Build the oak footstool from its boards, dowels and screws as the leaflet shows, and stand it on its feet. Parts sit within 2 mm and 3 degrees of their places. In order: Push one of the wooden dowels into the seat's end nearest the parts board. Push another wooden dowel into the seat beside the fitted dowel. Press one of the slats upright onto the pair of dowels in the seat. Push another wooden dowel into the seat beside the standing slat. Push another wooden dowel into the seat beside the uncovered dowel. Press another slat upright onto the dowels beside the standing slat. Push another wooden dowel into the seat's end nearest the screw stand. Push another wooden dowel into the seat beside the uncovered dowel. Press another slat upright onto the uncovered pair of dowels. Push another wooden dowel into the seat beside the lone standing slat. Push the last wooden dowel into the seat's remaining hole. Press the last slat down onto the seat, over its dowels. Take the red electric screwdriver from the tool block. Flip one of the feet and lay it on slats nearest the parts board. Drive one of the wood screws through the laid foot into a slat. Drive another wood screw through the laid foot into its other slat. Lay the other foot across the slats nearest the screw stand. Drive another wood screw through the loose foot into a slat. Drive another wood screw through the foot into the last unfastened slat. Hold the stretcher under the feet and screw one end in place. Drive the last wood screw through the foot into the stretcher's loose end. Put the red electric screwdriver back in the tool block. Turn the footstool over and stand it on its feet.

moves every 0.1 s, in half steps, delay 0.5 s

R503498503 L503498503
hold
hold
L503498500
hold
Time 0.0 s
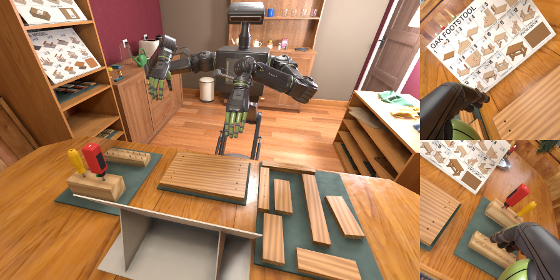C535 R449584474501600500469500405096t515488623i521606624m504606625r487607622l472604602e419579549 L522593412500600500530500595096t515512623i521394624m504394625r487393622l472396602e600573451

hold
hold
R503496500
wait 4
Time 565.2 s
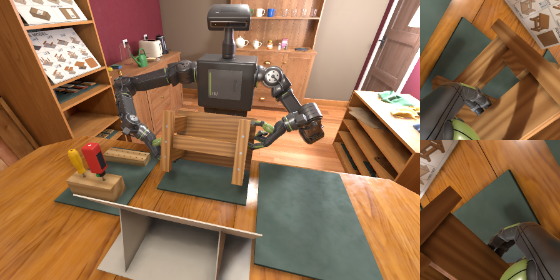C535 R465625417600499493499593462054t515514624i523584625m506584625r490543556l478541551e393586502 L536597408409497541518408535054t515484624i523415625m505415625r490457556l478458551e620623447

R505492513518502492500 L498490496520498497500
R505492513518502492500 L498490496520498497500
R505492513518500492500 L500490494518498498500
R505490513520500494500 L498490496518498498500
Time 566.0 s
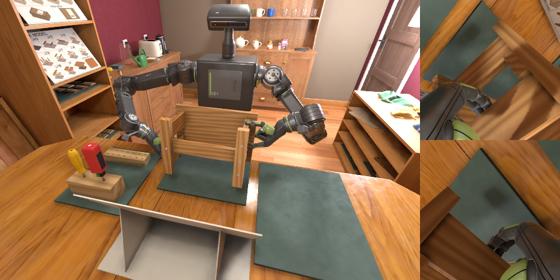C535 R466625421599494490505599489054t515515624i523584625m506584625r490543556l478541551e393585501 L535595405407492537511401508054t515484624i523415625m505415625r490457556l478458551e618618440

R505490513520502494500 L498492496518498498500t501469491
R503490511520502494500 L498492496518496495500
R503488511520502494500 L498492496518496495500e507480487
R505488510518502495500t502532492 L498492493520496497500e508480488
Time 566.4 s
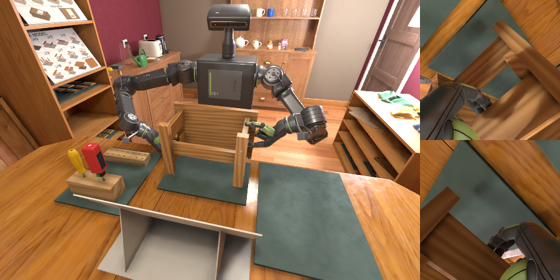C535 R466624423599492487508600503054t516515624i523584625m506584625r490543556l478541551e393584501 L535594403407490534508401494054t515484624i523415626m506415625r490457556l478458551e617617438

R506488511518502495500 L498494493518498498500
R506488511520502494500 L500494494518498498500
R503488511520504494500 L498494496520496497500e498486490
R503484511524504492500 L497494492525496494500e505474486
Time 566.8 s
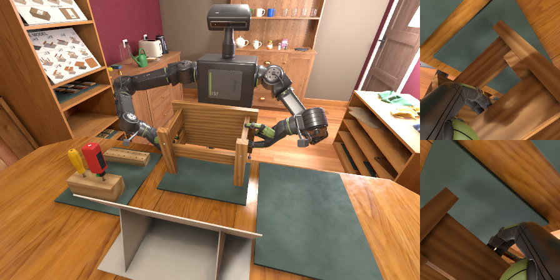C535 R467622425598491485512598518054t516515624i523584625m506584625r490543556l478541551e393584500 L534594401406490532504402480054t516484624i523415626m506415625r490457556l478458551e617614435

R505480515532502492500e501490490 L497494489532496492500e502472483
R506480514536502490500 L497496486535496492500e499472480
R505478513536504490500 L497498486535496492500e498472482
R505482513537504493500 L497504486536496490500e497476483
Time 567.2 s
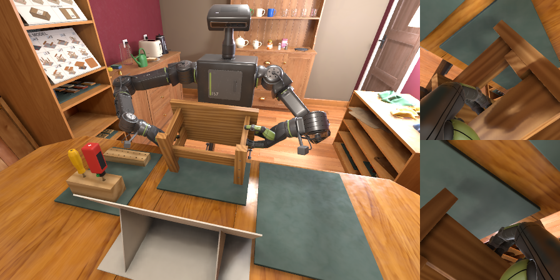C535 R467621426598490481515594531054t516515624i524584625m506584625r490543556l478541551e393584500 L534594399405488529501406466054t516484624i523414626m506415625r490457556l478458551e617611433

R505482513537504493500t500532492 L497506489535496489500
R503488511538504492500 L497514489535496489500
R503490508538504492500 L497518489536496490500t498469492e487490488
R503494506537502493500 L497522489535496489500e490488488
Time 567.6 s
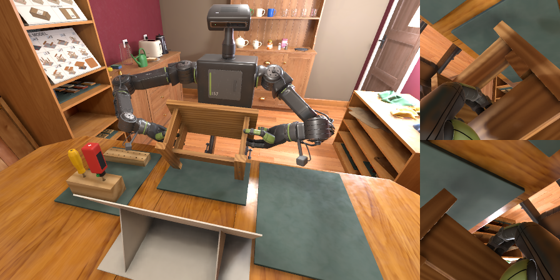C535 R468618429597490477521582554054t517515624i524584625m506584625r490543556l478541551e393582498 L533594395404489524495418443054t516484624i523414626m506415625r490457556l478458551e617605429

R503494506535502492500 L497522489535496489500
R503496506535504492500t498532492i499480498 L497526492535498489500
R502496504537502493500 L497526492534498490500
R501496501535502492500 L497528492534498490500
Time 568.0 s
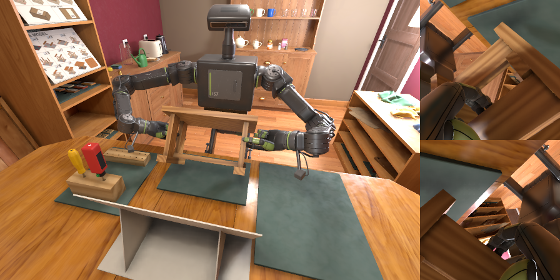C535 R468616430596493472526562574054t518514624i524584625m506583625r490543556l478541551e394582496 L532598392402492519490437423054t517484624i524415626m506415625r490457556l478458551e615603426

R501496501532502492500 L498528493532498492500
R501496501529500492500 L498526496528498493500
R500496500527500492500t496533492 L500522497527498495500t497468491i499519498m500520496
R500496500522502494500 L499518499522500494500e481496491
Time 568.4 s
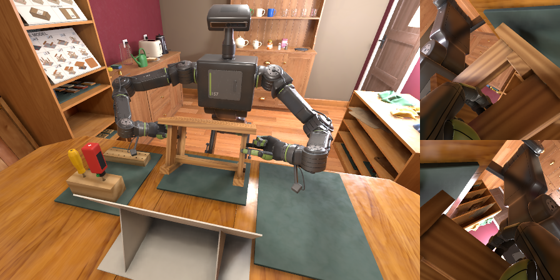C535 R468617431595497469529538588054t518514624i525584626m506583625r490543556l478541551e395584493 L531605389401495516487461409054t517484624i524415626m506415625r490457556l478458551e610603424

R500498500517502497500e507528498 L499514499518500495500e488488489
R500500500510502498500 L500510500510498498500e493492490
R501504501504502498500 L502510504504498498500
R503504503501502499500t497535491i498482497m500482496 L502504504
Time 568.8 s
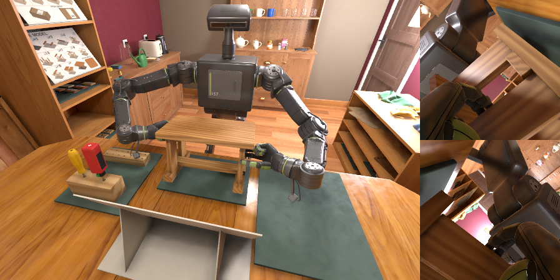C535 R468617430595499469531515594054t518514624i525583626m506582625r490543556l478541551e396587490 L531613387401497515486483402054t517485624i524415626m507416625r490457556l478458551e605606423

R503506503 L503506503
R501504501 L501504501
R501504501 L500504503
R501502501 L500502503
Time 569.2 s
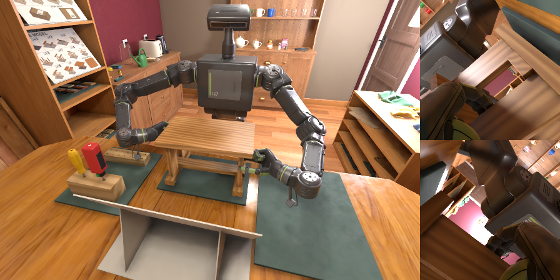C535 R468619430595500468532506595054t517513624i525582626m506582625r490543556l478541551e397591490 L530616386401498515485493401054t517485624i525416626m508417625r490457556l478458551e604605422

R500502503 L502502504
R502500504
hold
Lt496466491
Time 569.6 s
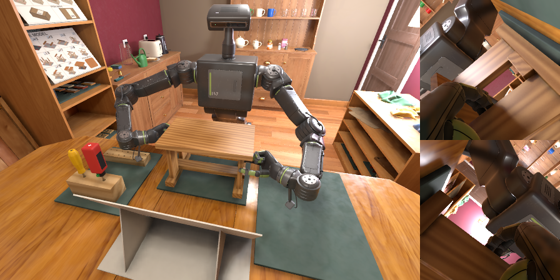C535 R468621430595500468532506595054t517513624i525582625m508582625r490543556l478541551e398592490 L531619386401498515485493401054t517485624i525416626m508417625r490457556l478458551e603605422

hold
hold
L500496503
L500500503
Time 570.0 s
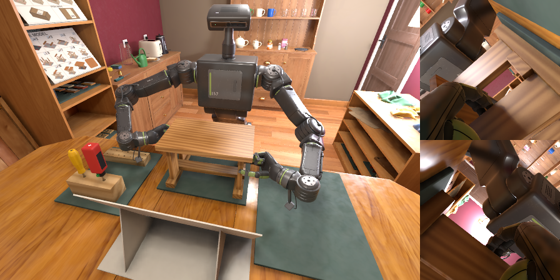C535 R468622430595500468532505595054t517512624i525582625m507581625r490543556l478541551e398592490 L531620386401498515485493401054t517486624i524416626m507417625r490457556l478458551e603606422

hold
R501498501 L500496503499500499500
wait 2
R502500504499500501500t497522496i499490499m500489498 L502500504t497479496i500510499m499511498
Rt499504500i500498500m500498500 Lt499496500i500502500m500502500
R501500501t500499500i500502500m500502500 Lt500501500i500498500m500498500
